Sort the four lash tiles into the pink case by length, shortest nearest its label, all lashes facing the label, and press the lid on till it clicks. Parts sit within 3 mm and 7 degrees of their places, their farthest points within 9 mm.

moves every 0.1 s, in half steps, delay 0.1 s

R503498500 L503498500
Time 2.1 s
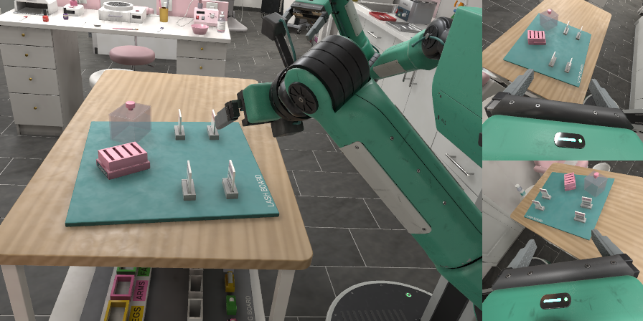C530 R541565556448563443431507572110e625600613 L511567400471560575592495539110e597589334

B500500505
B500500517
B500500534
B500500549
B500500559
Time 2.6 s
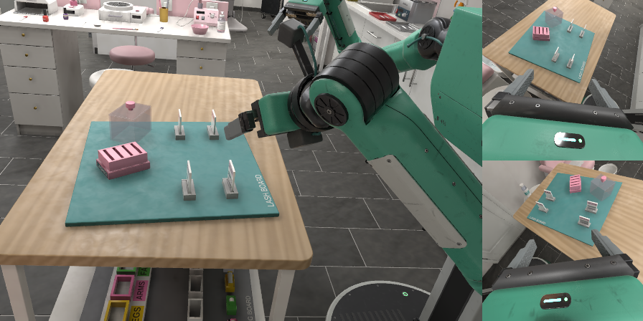C530 R535565546452563439426508567110e618600610 L516567389466560573589495546110e604589330

B500500564
B500500566
B500500563
B500500555
B500500542
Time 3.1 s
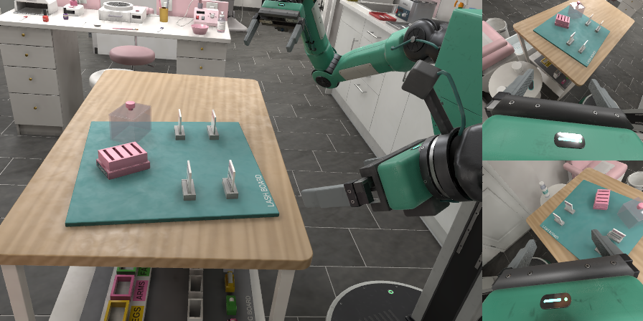C530 R520565512468563430412507547110e585600594 L539567354449560562575495566110e639589318

B500500527
hold
hold
R500500500 B500500500
R496508489 L503498500
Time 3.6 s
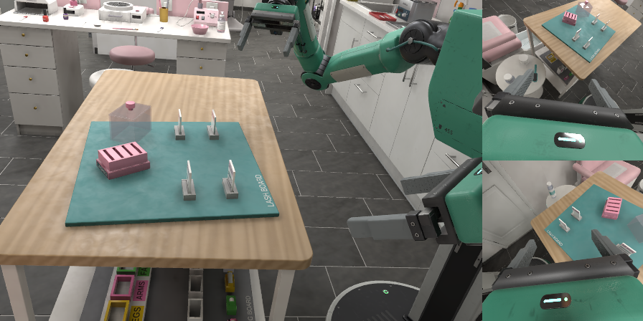C530 R517565502473563428409507541110e574600586 L547567346445560559570495571110e652589316

R486518475502504497495
R472532457507512490500
R460546443512518487488
R457552440515524484500e453430502
R461548446516528482500e443446482
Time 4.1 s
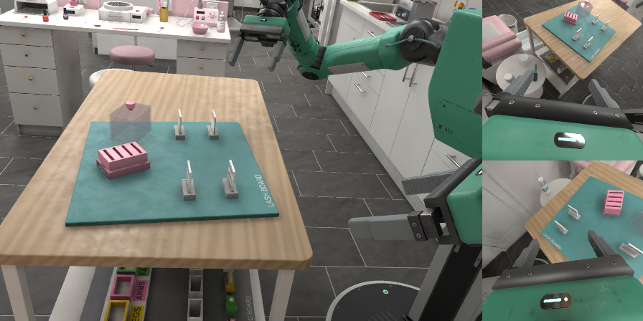C530 R509574491471570435414512550097e570592587 L547567346445560559570495571110e652589316

R459548444516530482491e430494443
R452554437519536482500e419530404
R447560428520540483492e418538383
R446560425521542486500e427534378
R448560426521544488500
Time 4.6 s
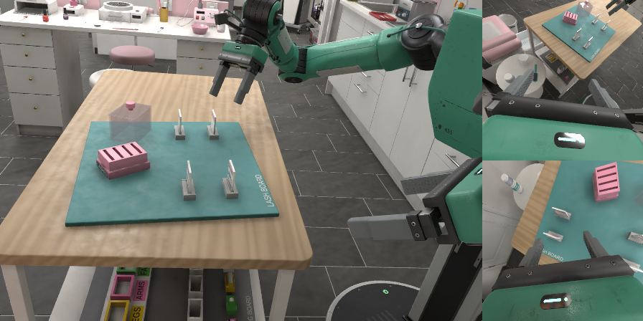C530 R496590473468585459438514577080e551591570 L547567346445560559570495571110e652589316

R447558428520544493500
R449560432519544494500
R454566438518542496500e468510399
R463568450514534498500e477498428
R477560468507518500500e489500462
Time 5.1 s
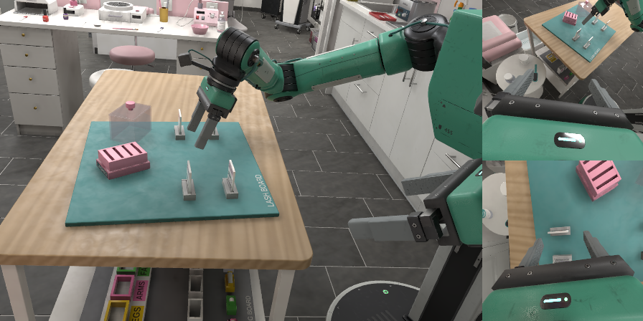C530 R482608454464593489474501597080e538596539 L547567345445560559570495571110e652589316

R490544487502508501500
R498528499
R502514501
R502506501
hold
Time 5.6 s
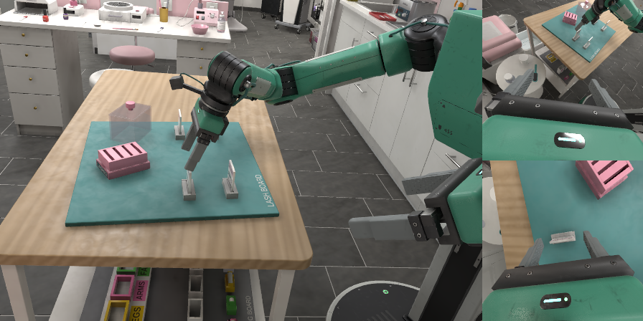C530 R479617451463593493480499598080e537597534 L547567346445560559570495571110e652589316

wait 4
R503496502
hold
hold
hold
R504512498
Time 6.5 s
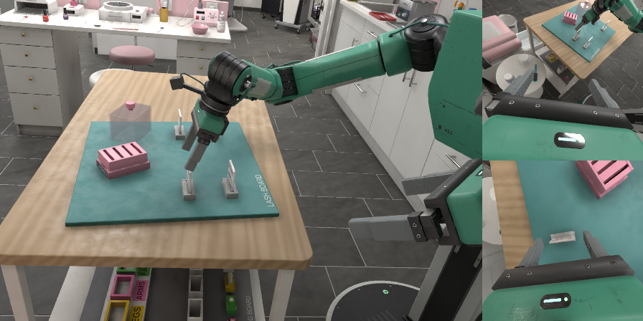C530 R479617452463593493480500598080e537597535 L547567346445560559570495571110e652589316

R506526495499500502490
R506536495
R504538498500500500495
R502530501
R502518501
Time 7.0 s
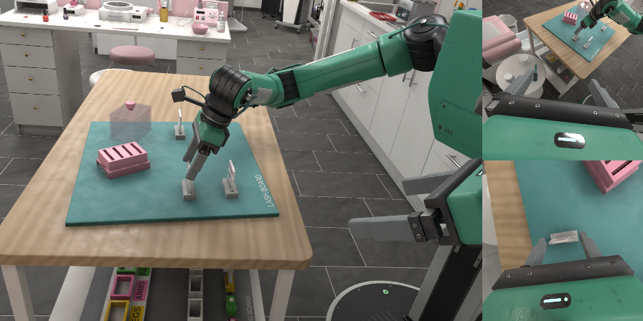C530 R480624451463593493480500598066e539600535 L547567346445560559570495571110e652589316

R502508501
hold
hold
R502498501500500500460
R502498501500500500460
R502498501500500500460
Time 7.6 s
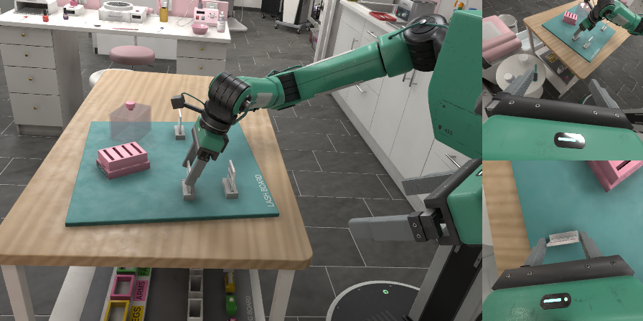C530 R480627451463593493480500598066e539601535 L547567346445560559570495571110e652589316

R502498501499500502490
R502498501499500502490
R502498501500500500490
hold
hold
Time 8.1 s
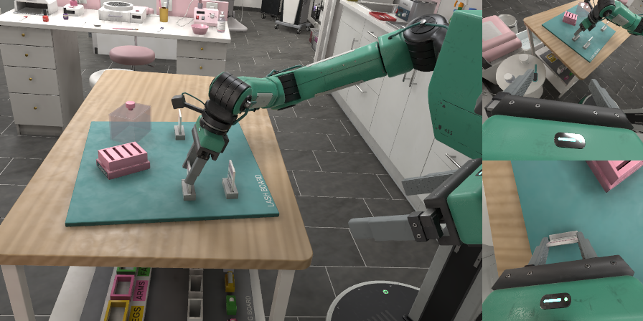C530 R480627451463593493480500598055e539601535 L547567346445560559570495571110e652589316

hold
hold
R502488501
R502474501
R502460501
R498450503
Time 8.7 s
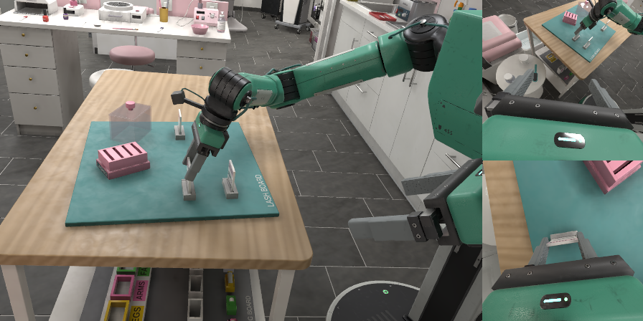C530 R480624450463593493480500598055e539600535 L547567346445560559570495571110e652589316

R476446509500496500500
R451450518501488498500
R425458526500482497500
R413464530498476499500
R407468530499472502500
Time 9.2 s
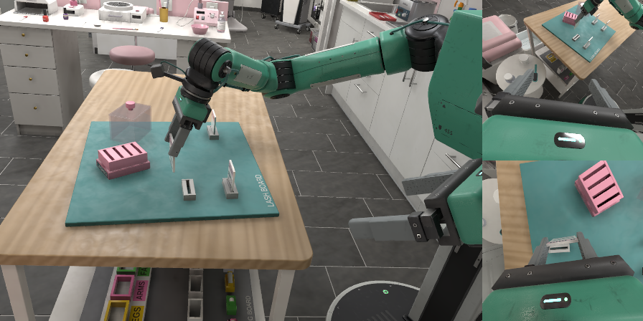C530 R467611455466593489470500595055e535592534 L547567346445560559570495571110e652589316

R406470532499472502500
R406470532499472502500
R406470532500474503500
R410480530500476503500
R417492528500478503500
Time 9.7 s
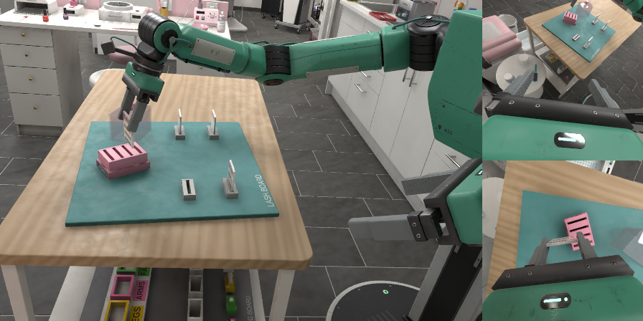C530 R441604463470593480446501584055e529581530 L547567346445560559570495571110e652589316

R443512520500486503500
R469526512500494503500
R489524504
R500514503
hold
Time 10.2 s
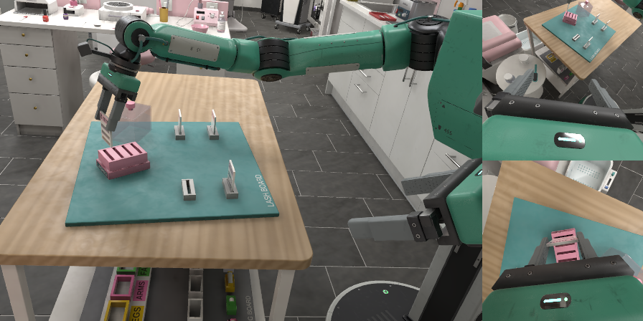C530 R429608467471593477439500579055e527575522 L547567346445560559570495571110e652589316

hold
hold
R502498501
hold
R503502500
R504504498500498500500
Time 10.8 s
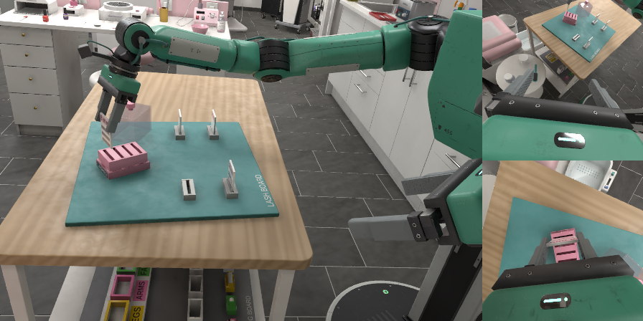C530 R429609467471593477439500579055e527576522 L547567346445560559570495571110e652589316

R504506498
R504508498
R506508499
R506506499498500499500
R503506500
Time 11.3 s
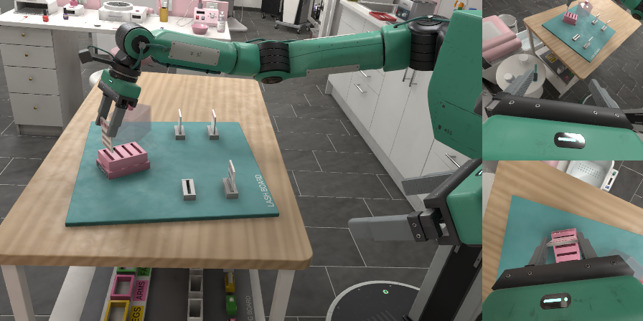C530 R430612466471593477438500578055e527577522 L547567346445560559570495571110e652589316

R504508498
R504508498
R503508500
R503508502
R503508502
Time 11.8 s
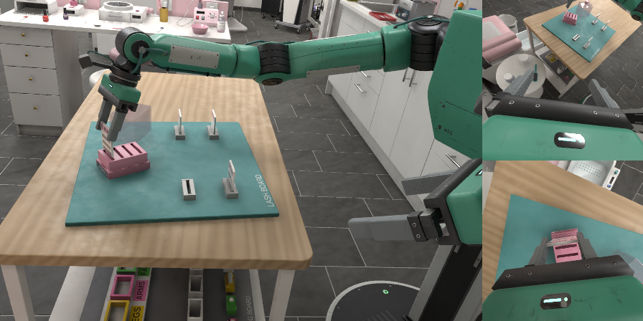C530 R430615466472593476438501578055e528578522 L547567346445560559570495571110e652589316

R502508501
R503508500
R504508501
R504506501
R502508501
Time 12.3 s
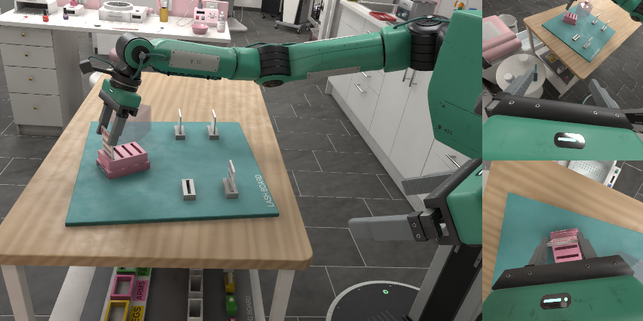C530 R430618466472593476438501579055e528579522 L547567346445560559570495571110e652589316

R502508501
R503508500
R503508500
R503508500
R503508500
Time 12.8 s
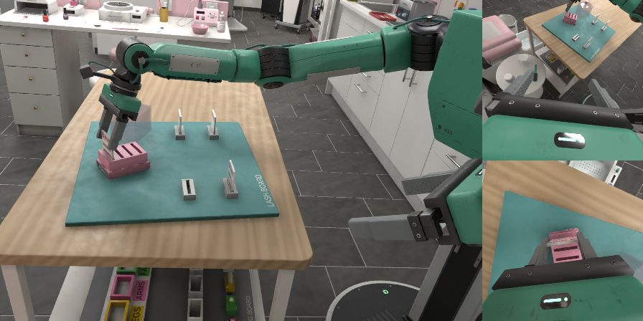C530 R430620466472593476438501578055e528580522 L547567346445560559570495571110e652589316

R503508500
R503508502
hold
hold
R502498501500498500513
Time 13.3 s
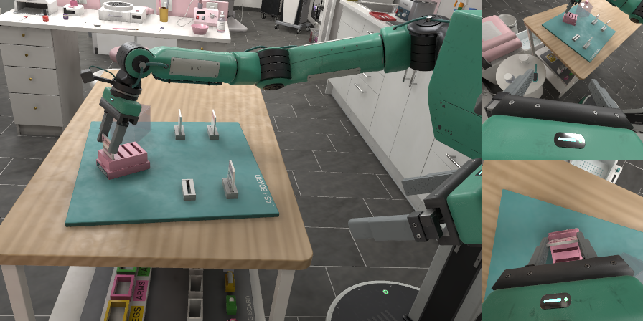C530 R430623466471593476438501578055e528581522 L547567346445560559570495571110e652589316

hold
R503498500
hold
hold
hold
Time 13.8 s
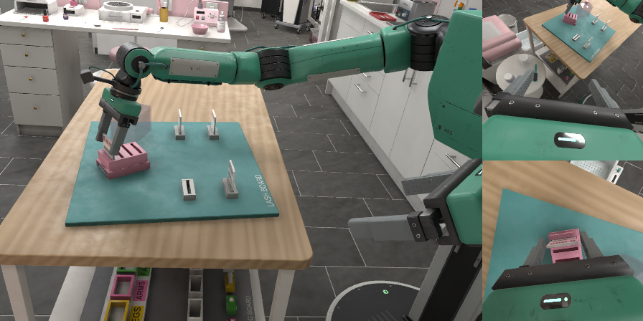C530 R430623466472593476437501578068e528581522 L547567346445560559570495571110e652589316

hold
hold
hold
hold
hold
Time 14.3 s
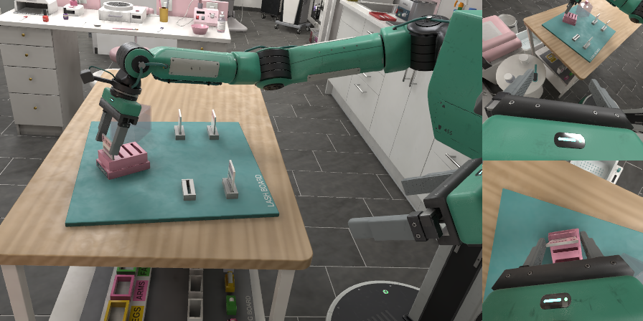C530 R430623466472593476437501578068e528581522 L547567346445560559570495571110e652589316

R502486501
R502472501
R504458501e496486489
R508450506500500500497e496488495
R520456527500492500500
